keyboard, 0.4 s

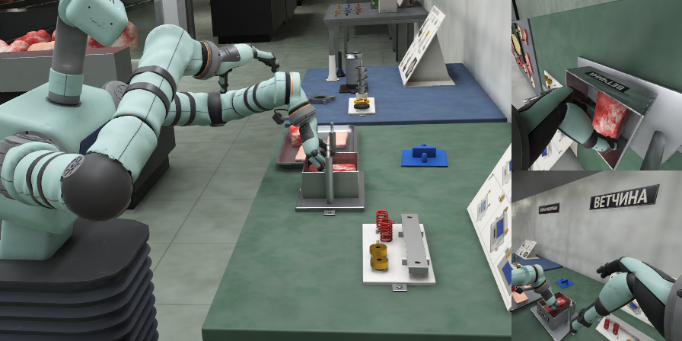R -30 227 1236, 20 67 71, 92 -38 10, 81, tips 13 -10 103, 18 89 104, 3 90 105. L 144 493 1517, 65 72 24, 13 -42 90, 42, tips 13 -2 104, 12 -77 105, 5 -37 62. Base. Camera 558, -2 31 95, 100 6 0

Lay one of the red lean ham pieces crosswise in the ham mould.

L> d1 r1 w4 x1
